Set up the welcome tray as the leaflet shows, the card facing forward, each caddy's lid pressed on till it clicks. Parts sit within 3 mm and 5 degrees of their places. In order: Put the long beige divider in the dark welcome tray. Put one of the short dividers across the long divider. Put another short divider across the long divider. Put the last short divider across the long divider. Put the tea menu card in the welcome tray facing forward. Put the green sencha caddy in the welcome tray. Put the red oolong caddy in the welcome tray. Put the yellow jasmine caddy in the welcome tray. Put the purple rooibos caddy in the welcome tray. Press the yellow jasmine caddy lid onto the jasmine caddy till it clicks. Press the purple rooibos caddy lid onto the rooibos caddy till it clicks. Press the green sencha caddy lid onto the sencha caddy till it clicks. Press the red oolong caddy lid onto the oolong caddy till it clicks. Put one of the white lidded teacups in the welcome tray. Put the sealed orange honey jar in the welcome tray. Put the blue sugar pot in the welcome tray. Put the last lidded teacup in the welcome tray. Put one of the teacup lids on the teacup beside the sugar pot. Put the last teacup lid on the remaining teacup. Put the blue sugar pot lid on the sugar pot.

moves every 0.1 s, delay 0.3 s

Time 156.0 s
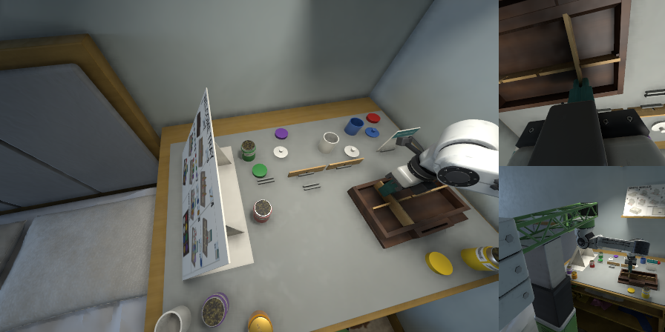C558 R605622306500600500404500472004e645530238 E488558

R500508500
R499507500500499500514
R500504500
hold
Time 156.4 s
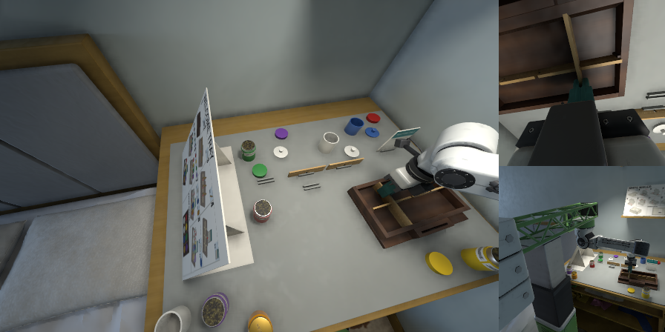C558 R605624306500600500404500472004e645531238 E488558

hold
hold
hold
hold
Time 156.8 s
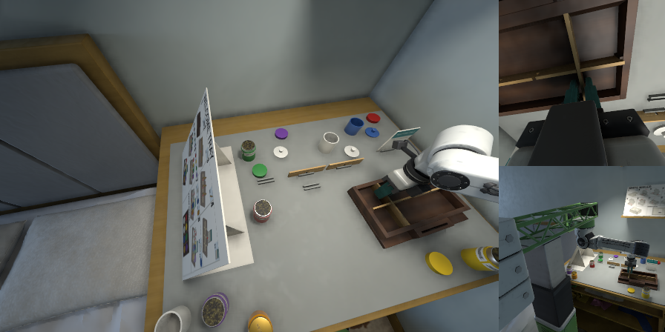C558 R605625306500600500404500471018e645532238 E488558

hold
R499486500500501500500
R498472501500502500512
R493467504500507500500
R487472507500514500500
R483482509500517500500
